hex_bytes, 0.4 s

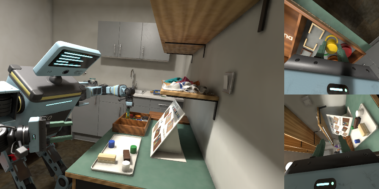R -256 247 558, 87 -1 50, 1 100 0, 44. L -93 395 1342, -1 100 0, -17 0 99, 35. Base. Camera 1259, 1 15 99, 100 -9 0

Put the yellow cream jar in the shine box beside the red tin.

80080080080080080098A801803821800800800C6B800800800
